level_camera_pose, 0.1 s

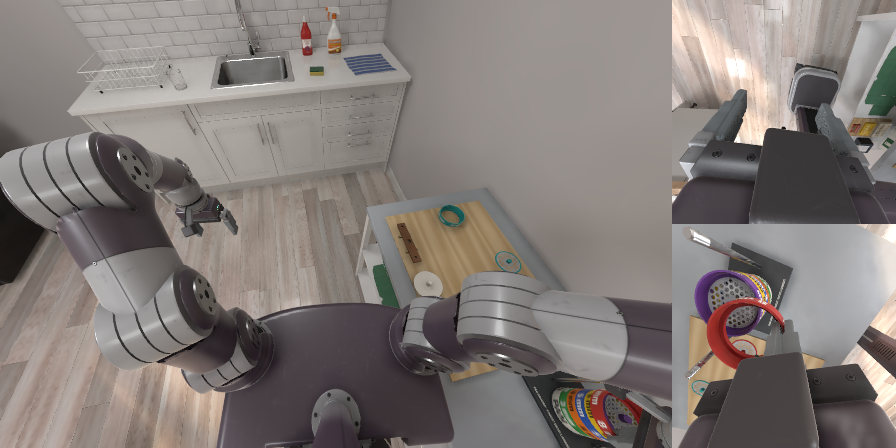R 550 591 -110, 14 98 -14, -74 1 -67, 4. L -358 570 357, 0 100 0, 100 0 6, 94. Base. Camera 802, 0 83 55, 100 0 0
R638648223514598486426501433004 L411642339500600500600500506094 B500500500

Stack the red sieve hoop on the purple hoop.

R647649220514598485425501434000
